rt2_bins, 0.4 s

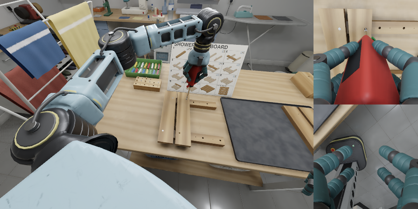R 386 -321 150, 0 1 -100, -20 -98 -1, 35, tips 19 -26 131, 19 26 131, -19 26 131, -19 -26 131. L 566 174 210, 1 -1 -100, 48 -88 1, 15, tips 21 15 129, 19 -16 130, -19 -15 129, -19 18 131. Base. Head 37 52. Camera 110 43 556, 50 38 -78, 61 -80 0

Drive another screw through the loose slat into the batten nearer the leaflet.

0 128 128 128 128 128 128 175 128 128 128 128 128 128 128 128 128 128 128 128 128 128 126 128 129 129 254 128 128 129 128 128 127 128 128 130 127 128 126 128 128 128 128 128
